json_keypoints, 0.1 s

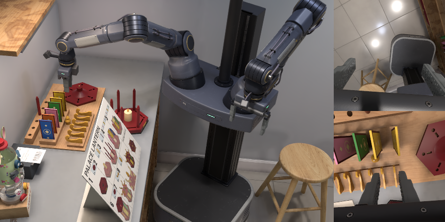R 454 -507 181, 2 -6 -100, -89 -46 1, 30. L 344 284 310, 0 0 -100, 0 -100 0, 110. Base. Camera 1508 696 1292, -66 -43 -62, -58 82 5
{"right": {"points": [451.0, -500.6, 300.5, 475.9, -495.7, 180.5, 431.4, -519.0, 180.8]}, "left": {"points": [343.8, 284.5, 429.7, 343.7, 219.3, 309.8, 343.7, 349.3, 309.6]}, "base": [0.0, 0.0, 0.000]}

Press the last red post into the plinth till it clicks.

{"right": {"points": [490.3, -539.3, 299.7, 516.0, -534.2, 179.9, 472.1, -558.6, 180.0]}, "left": {"points": [344.1, 284.2, 429.6, 343.9, 219.2, 309.6, 343.9, 349.2, 309.7]}}
